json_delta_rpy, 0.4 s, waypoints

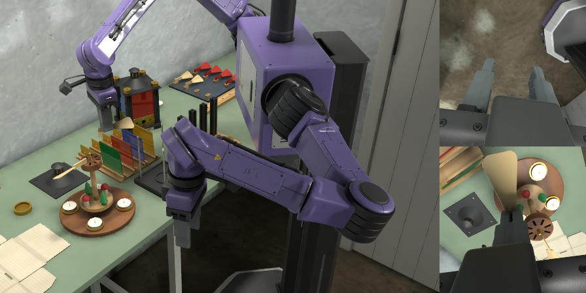R 500 -35 248, -2 -1 -100, -40 92 0, 2. L 330 430 271, 0 0 -100, -43 -90 0, 46. Base. Camera 400 1203 986, -14 -82 -55, -99 15 2

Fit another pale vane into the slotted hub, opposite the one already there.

{"right": {"position": {"x": 18.3, "y": 34.5, "z": -21.3}, "rotation": {"roll": 0.0, "pitch": -0.4, "yaw": 18.4}, "grip": 0.00}, "left": {"position": {"x": 0.1, "y": 0.0, "z": -0.1}, "rotation": {"roll": 0.0, "pitch": 0.1, "yaw": 0.0}}}
